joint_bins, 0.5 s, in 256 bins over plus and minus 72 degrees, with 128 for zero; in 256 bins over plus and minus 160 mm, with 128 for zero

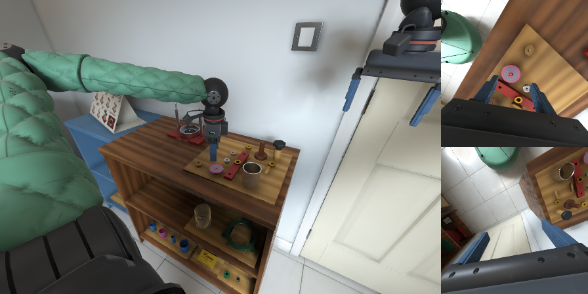R joints 114 24 -86 104 -65 98 -97, 639 61 1110, 0 0 -100, 0 100 0, 110. L joints -5 107 8 134 103 -81 -7, 505 442 898, 0 1 -100, 79 62 1, 67. Torso joints 480. Camera 125 64 1260, 62 57 -54, 68 -74 0

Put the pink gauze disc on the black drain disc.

128 128 128 128 128 128 128 255 119 128 127 130 121 135 131 156 128
